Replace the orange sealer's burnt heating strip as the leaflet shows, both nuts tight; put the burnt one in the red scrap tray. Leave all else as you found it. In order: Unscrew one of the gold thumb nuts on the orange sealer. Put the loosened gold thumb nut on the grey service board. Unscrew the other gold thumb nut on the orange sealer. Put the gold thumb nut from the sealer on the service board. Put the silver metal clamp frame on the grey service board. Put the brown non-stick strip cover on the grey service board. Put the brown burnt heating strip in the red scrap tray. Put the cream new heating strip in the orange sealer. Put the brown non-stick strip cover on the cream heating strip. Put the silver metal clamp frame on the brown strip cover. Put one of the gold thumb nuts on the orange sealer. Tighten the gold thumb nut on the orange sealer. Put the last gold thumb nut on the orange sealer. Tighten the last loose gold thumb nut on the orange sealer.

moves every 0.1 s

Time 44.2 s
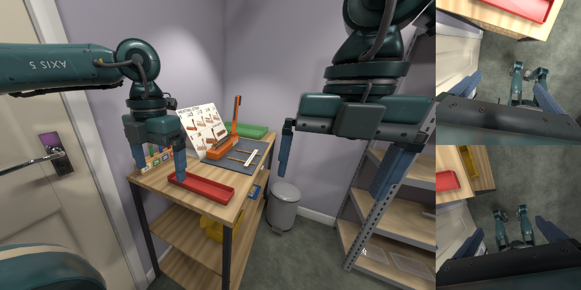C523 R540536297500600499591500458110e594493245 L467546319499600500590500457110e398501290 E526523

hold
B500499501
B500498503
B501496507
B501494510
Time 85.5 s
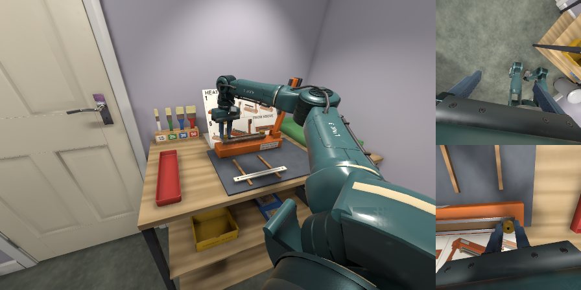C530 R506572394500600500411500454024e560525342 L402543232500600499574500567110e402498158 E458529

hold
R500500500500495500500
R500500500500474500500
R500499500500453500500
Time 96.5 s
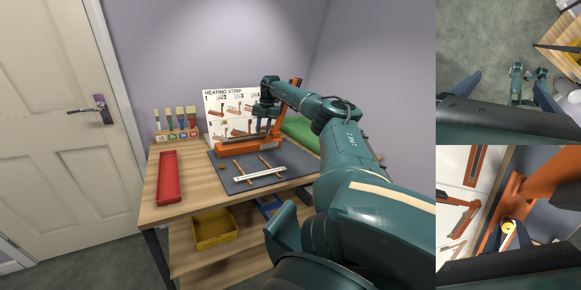C530 R551573410500600500578500438031e573532338 L402543232500600499574500567110e402498158 E458529

R500500500500560500500e500498499
R500500500500559500500
R500500500500560501500
R500500500500561500500
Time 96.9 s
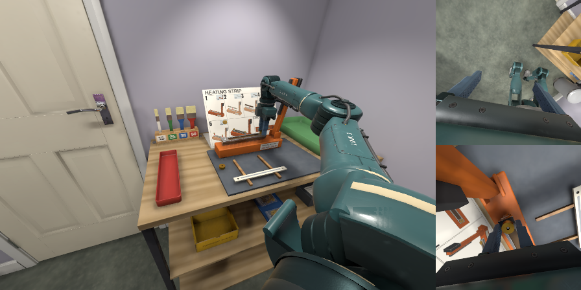C530 R551573409500600500500500400031e573531338 L402543232500600499574500567110e403498158 E458529

R500500500500561500500e500497500
R499500500500560500500
R500500500500560500500
R500500500500560500500
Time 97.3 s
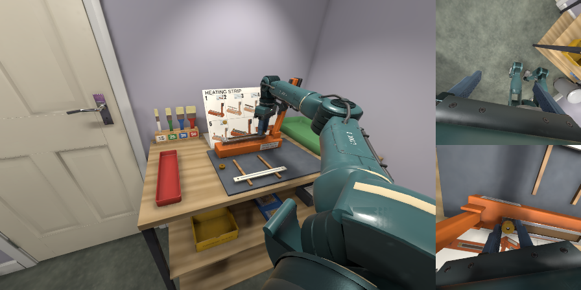C530 R551573410500600500421500438031e573531338 L402544232500600499574500567110e403498158 E458529

R500500500500559500500
R500500500500560500500
R500500500500557500487
R500500500500536500500
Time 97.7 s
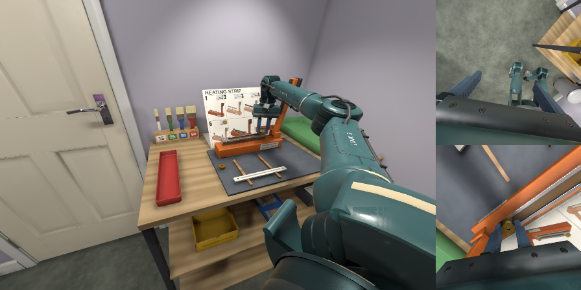C530 R551573410500600500401500516025e573531338 L402544232500600499574500567110e402498158 E458529

hold
R500500500
R500500500500496500500e499497501
R500500500500476500493e499496500
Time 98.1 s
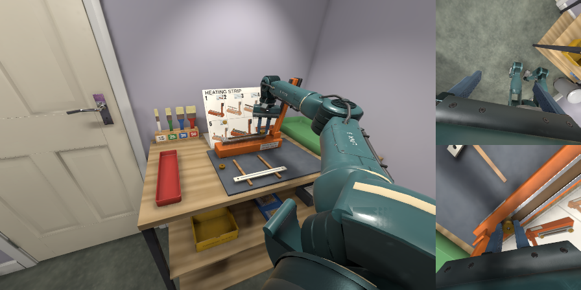C530 R551573410500600500401500514023e573531338 L402543232500600499574500567110e402498158 E458529

R500500500500454500504
R500500500500444500500
R500500500500443500500
R500500500500443500500
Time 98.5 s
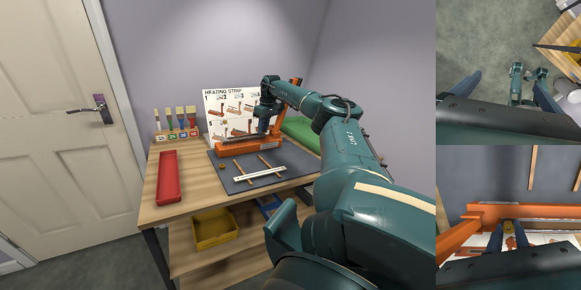C530 R551573410500600500422500437023e573531338 L402543232500600499574500567110e403498158 E458529

R500500500500443500500
R499500500500442500500
R499500500500441500500e500498499
R499500500500443500500
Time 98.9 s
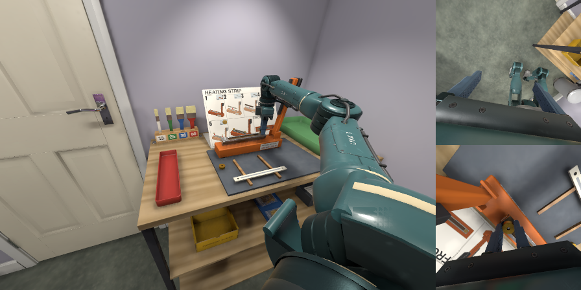C530 R551573410500600500497500400023e572531338 L402543232500600499574501567110e403498158 E458529

R499500500500442500500
R499500499500441500500
R499500499500442501500
R499500499500442501500
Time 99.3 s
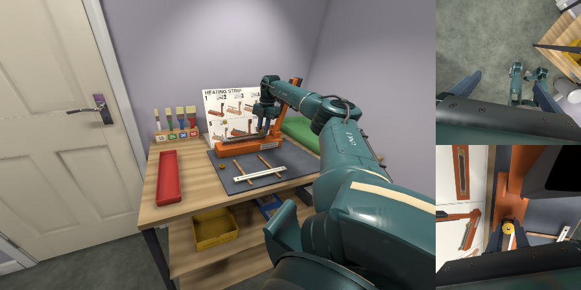C530 R551573410500600500574500433023e573531338 L402543232500600499574501567110e402498158 E458529

R499500499500444501500
R499500499500460500500
R500500499500476500510
R500500499500489500508e501497499
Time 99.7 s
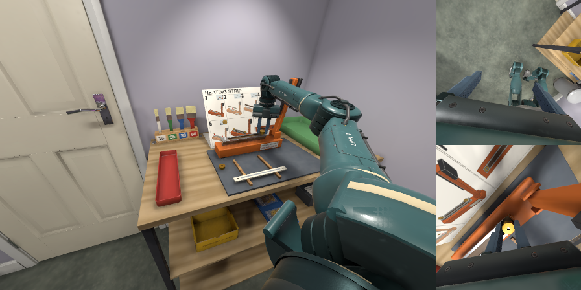C530 R551573410500600500598500479029e573532338 L402543232500600499574500567110e402498158 E458529

hold
hold
hold
hold
R500500500500525500500
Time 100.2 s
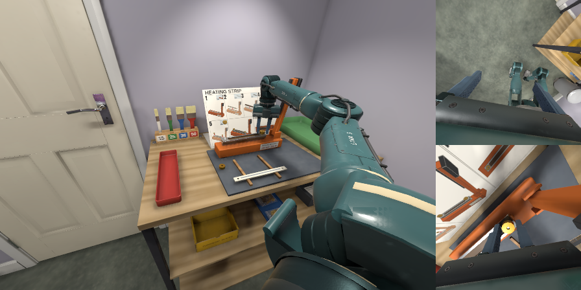C530 R551573410500600500597500475031e573531338 L402543232500600499574500567110e403498158 E458529

R500500500500550500500
R500500500500558500500
R500500500500560500500
R500500500500561500500
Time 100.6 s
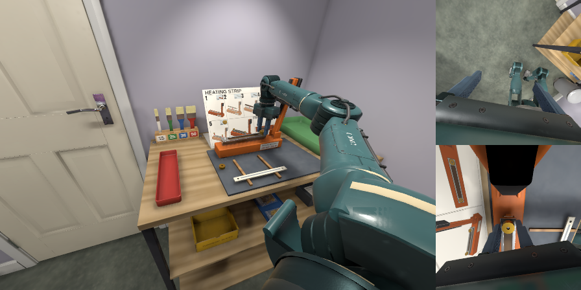C530 R551573410500600500543500410031e573531338 L402543232500600499574500567110e403498158 E458529

R500500500500560500500e500497499
R500500500500559500500
R500500500500560500500
R500501500500560500500
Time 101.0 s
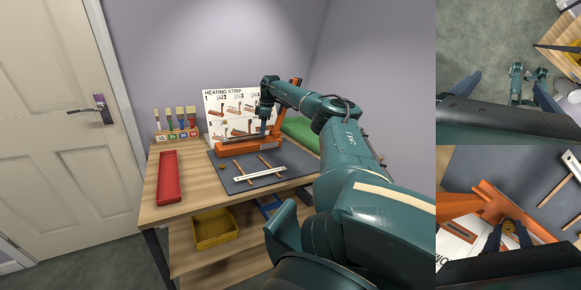C530 R551573410500600500456500410031e572531338 L402543232500600499574500567110e403498158 E458529

R500500500500560500500
R500499500500559500500
R500500500500559500500e501497498
R500500500500560500500
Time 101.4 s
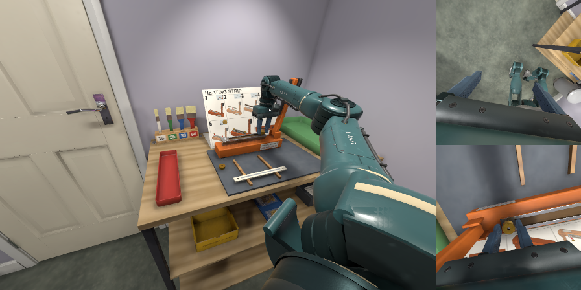C530 R551573410500600500402500478031e573531338 L402543232500600499574500567110e403498158 E458529

R499500500500556500487
R500500500500535500500
hold
R500500500500502500500
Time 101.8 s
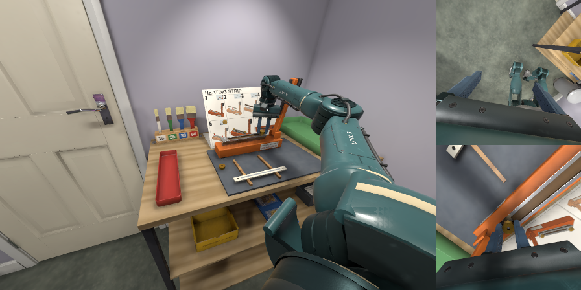C530 R551573410500600500402500520024e573530338 L402543232500600499574500567110e402498158 E458529

R500500500500496500500
R500500500500476500493
R500500500500454500504
R500500500500444500500
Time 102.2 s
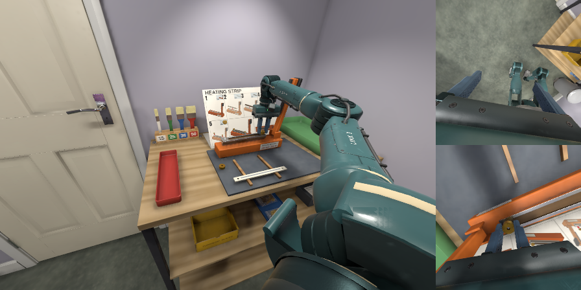C530 R551573410500600500403500475023e573531338 L402543232500600499574500567110e403498158 E458529

R500500500500443500500
R500500500500443500500
R500500500500441500500e500498499
R500500500501443500500
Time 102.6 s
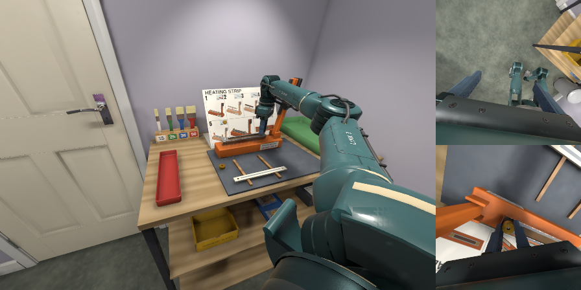C530 R551573410500600500456500410023e572531338 L402543232500600499574500567110e403498158 E458529

R500500500500442500500
R500500500500442500500
R500500500500443500500
R500500499500442500500
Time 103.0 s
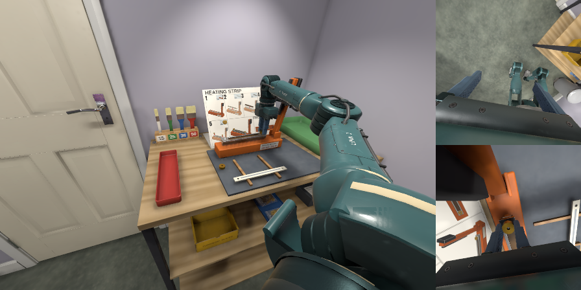C530 R551573410500600500540500408023e573531338 L402543232500600499574500567110e403498158 E458529

R500500499500442500500
R500500499500442500500e501498499
R500500499500445500500
R500500499500459500500
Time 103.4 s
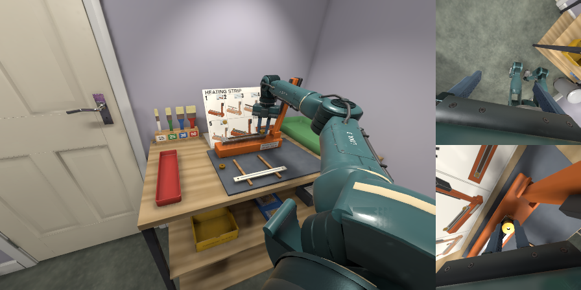C530 R551572410500600500594500466023e573531338 L402543232500600499574500567110e403498158 E458529

R500500499500476500510
R500500499500489500508
hold
hold
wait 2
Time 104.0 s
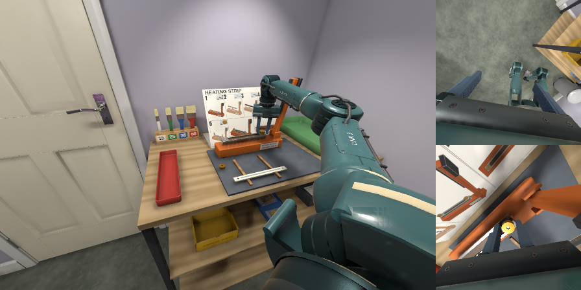C530 R551573409500600500598500480031e573531338 L402543232500600499574500567110e403498158 E458529

R500500500500525500500
R500500500500550500500
R500500500500560500500
R500500500500560501500
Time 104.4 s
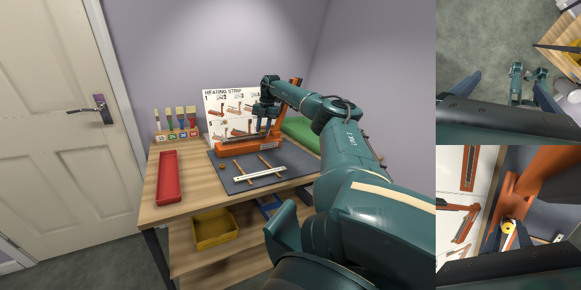C530 R551572409500600500571500430031e573531338 L402543232500600499574500567110e403498158 E458529

R500500500500561501500e500497501
R500500500500560500500
R499500500500559500500
R500500500500559500500
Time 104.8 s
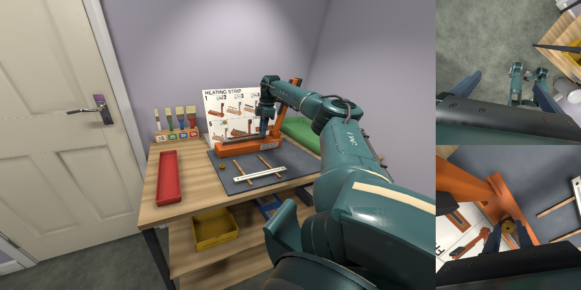C530 R551573409500600500489500401031e573531338 L402544232500600499574500567110e402498158 E458529

R501500500500560500500
R500500500500560500500
R500500500500561500500e500497499
R500500500500560500500
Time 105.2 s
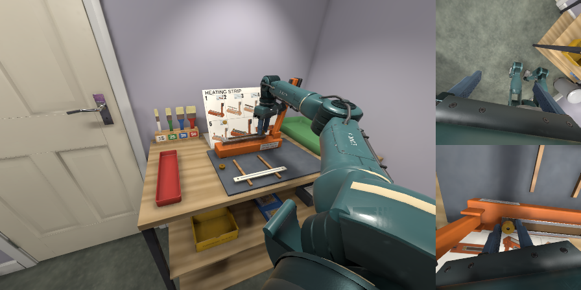C530 R551573409500600500415500447031e573531338 L402544232500600499574500567110e402498158 E458529

R500500500500560500500
R500500500499556500487
R500500500500535500500
hold
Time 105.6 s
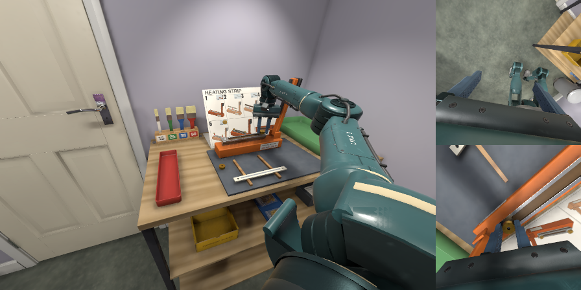C530 R551573409500600500402500519024e573531338 L402543232500600499574500567110e403498158 E458529

R500500500
R500500500500496500500
R500500500500476500493
R500500500500454500504
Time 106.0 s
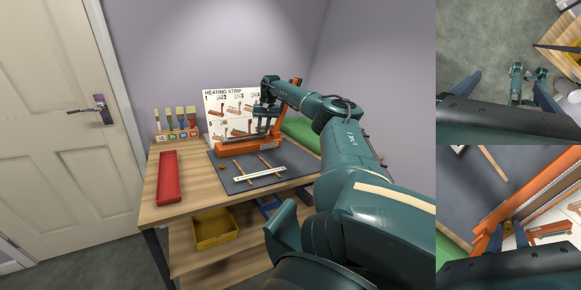C530 R551573409500600500400500505023e573531338 L402543232500600499574500567110e402498158 E458529

R500500500500444500500
R500500500500443500500e499497501
R500500500500442500500
R499500500500442500500
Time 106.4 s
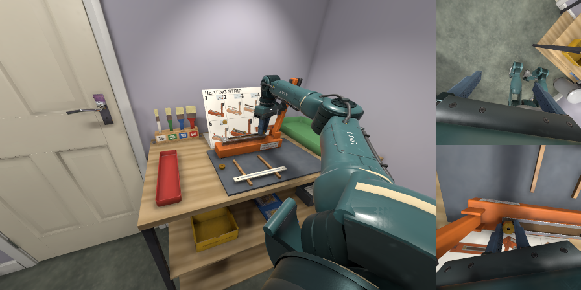C530 R551573410500600500430500429023e573531338 L402543232500600499574500567110e402498158 E458529

R499500500500442500500
R499500500500442500500
R499500500500441500500
R499500500500442500500
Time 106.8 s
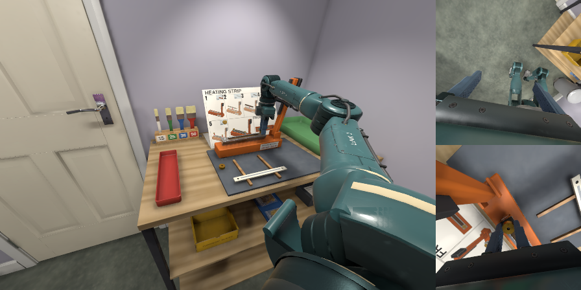C530 R551573410500600500509500400023e573531338 L402543232500600499574501567110e402498158 E458529

R499500499500442500500e501498499
R499500499500442500500
R499500499500442500500
R499500499500444500500
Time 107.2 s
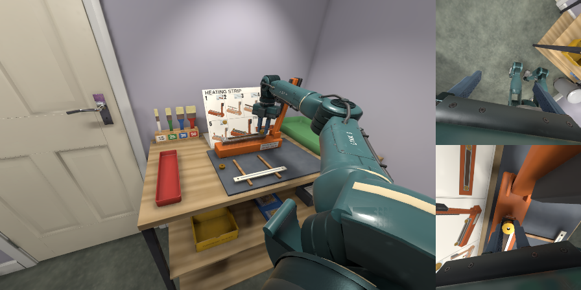C530 R551573410500600500581500441023e573531338 L402543232500600499574501567110e402498158 E458529

R499500499500459500500
R499500499500477500510
R500500499500489500508
R500500499
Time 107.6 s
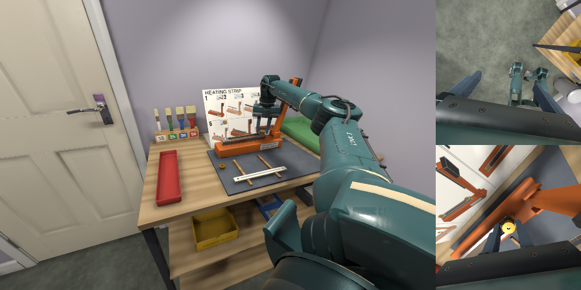C530 R551572410500600500598500480031e573531338 L402544232500600499574500567110e403498158 E458529

hold
hold
hold
R500500500499525500500
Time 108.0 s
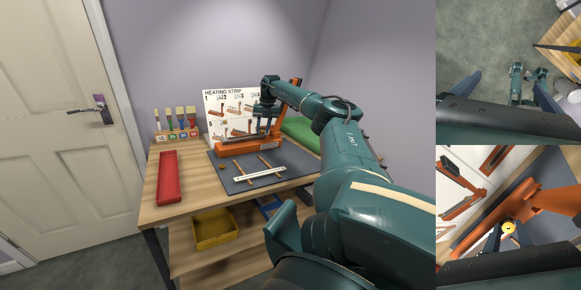C530 R551572409500600500597500476031e573531338 L402543232500600499574500567110e402498158 E458529

R500500500499550500500
R500500500500559500500e500498500
R500500500501560500500
R500500500500559500500
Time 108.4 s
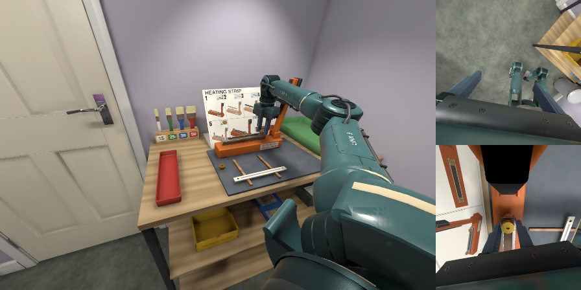C530 R551573409500600500543500410031e573531338 L402543232500600499574500567110e402498158 E458529

R500500500500560500500
R500500500500560500500
R500500500500559500500e500497499
R500500500500560500500
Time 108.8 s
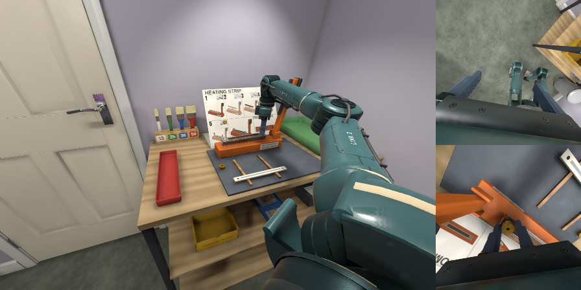C530 R551572409500600500457500410031e573531338 L402543232500600499574500567110e402498158 E458529

R500499500500559500500
R500501500500561500500
R500501500500561500500
R500500500500559500500
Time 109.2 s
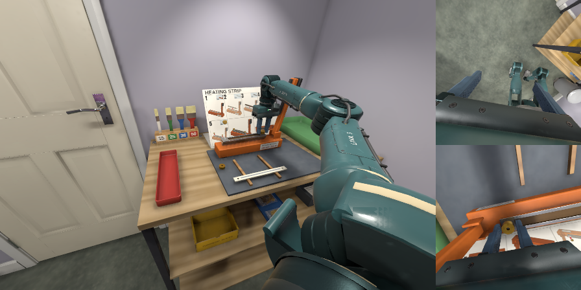C530 R551572409500600500402500478031e573531338 L402543232500600499574500567110e403498158 E458529

R500500500500556500487
R500500500500535500500e500497500
R500500500500513500500
hold
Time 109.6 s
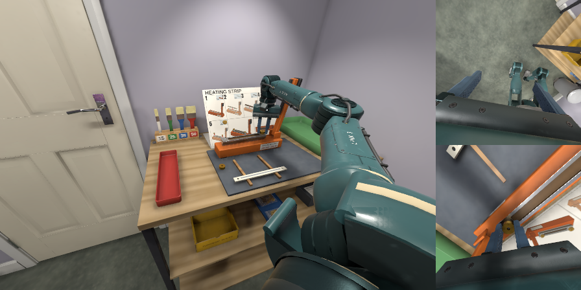C530 R551573409500600500402500521024e573530338 L402543232500600499574500567110e403498158 E458529

R500500500500496500500
R500500500500475500493
R500500500500454500504
R500500500500444500500
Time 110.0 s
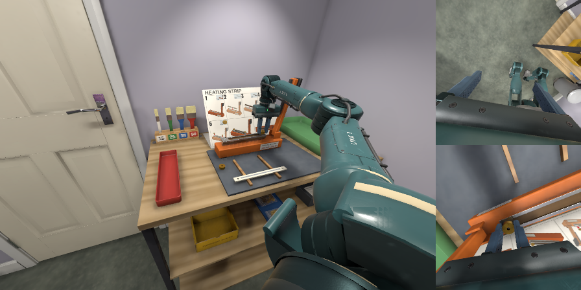C530 R551573409500600500403500475023e573531338 L402544232500600499574500567110e402498158 E458529

R500500500500443500500
R500500500500442500500
R500499500500441500500
R499499500500442500500e500497498
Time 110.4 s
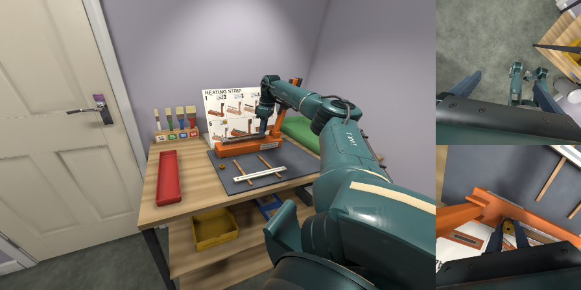C530 R551573409500600500456500410023e573531338 L402543232500600499574500567110e402498158 E458529

R499499500500443500500
R499499500500442500500
R499499500500442500500
R499499499500441500500
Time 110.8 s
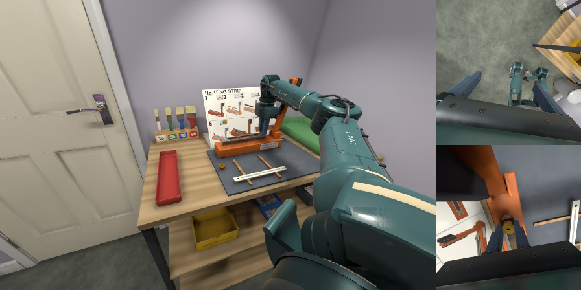C530 R551572410500600500540500408023e572531338 L402543232500600499574501567110e402498158 E458529

R499499499500443501500
R499499499500442501500
R499499499500445500500
R499499499500459500500
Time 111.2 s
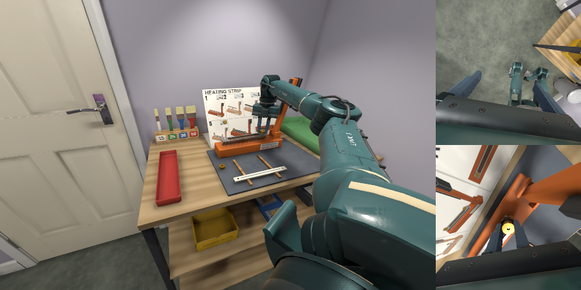C530 R551572410500600500594500466023e572532338 L402543232500600499574501567110e402498158 E458529

R500499499500476500510e501497499
R500500499500489500508
hold
hold
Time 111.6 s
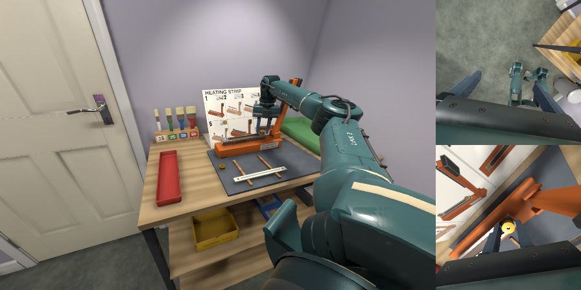C530 R551573410500600500598500481031e573531338 L402544232500600499574500567110e402498158 E458529

R500500500
hold
hold
R500500500500525500500
R500500500500550500500
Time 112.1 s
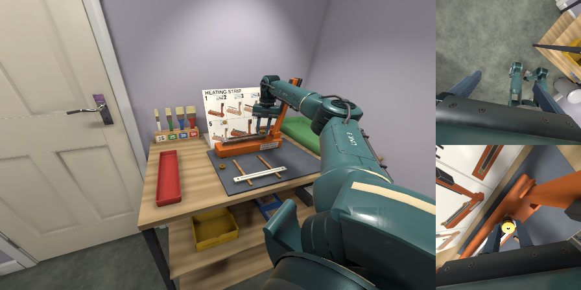C530 R551573409500600500590500457031e573531338 L402544232500600499574500567110e402498158 E458529

R500500500500560500500
R500500500500560500500
R500500500500560500500
R500500500500561500500e500496498
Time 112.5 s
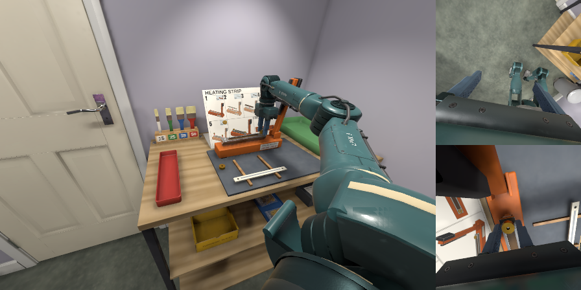C530 R551573409500600500522500403031e573532338 L402544232500600499574500567110e402498158 E458529

R500500500500559500500
R500499500500560500500
R500500500500560500500
R500500500500560500500
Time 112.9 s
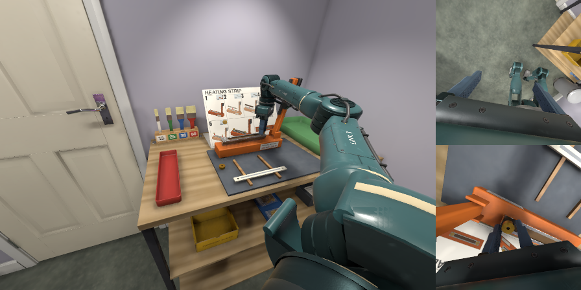C530 R551572410500600500438500421031e572530338 L402543232500600499574500567110e403498158 E458529

R500500500500560500500
R500500500500561500500
R500500500500560500500
R500500500500556500487e501496498
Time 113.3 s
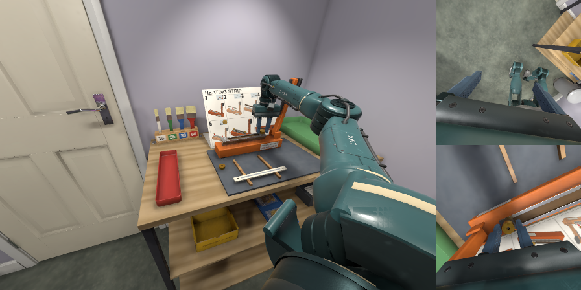C530 R551572410500600500400500499031e572531338 L402543232500600499574500567110e403498158 E458529

R500500500500535500500
R500500500500513500500
hold
R500500500500496500500
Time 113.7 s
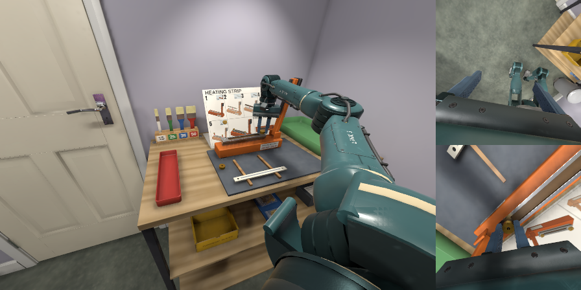C530 R551572410500600500402500520023e573530338 L402543232500600499574500567110e403498158 E458529

R500500500500475500493
R500500500500454500504
R500500500500445500500
R500500500500442500500
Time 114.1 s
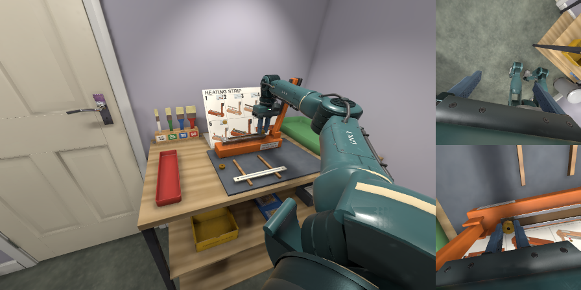C530 R551572410500600500411500455023e572530338 L402543232500600499574500567110e402498158 E458529

R500500500500442500500
R500500500500442500500
R500500500500442500500
R500500500500442500500
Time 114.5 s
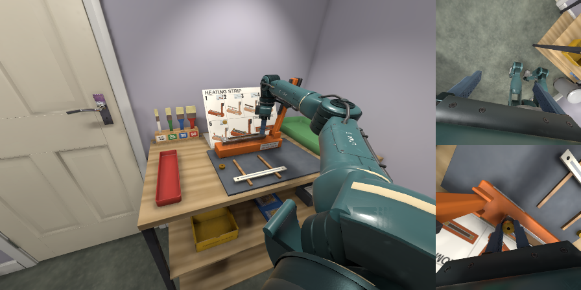C530 R551572410500600500476500403023e572531338 L402543232500600499574500567110e403498158 E458529

R500500500500443500500
R499500500500442501500e501499498
R499500500500442501500
R500500499500442500500
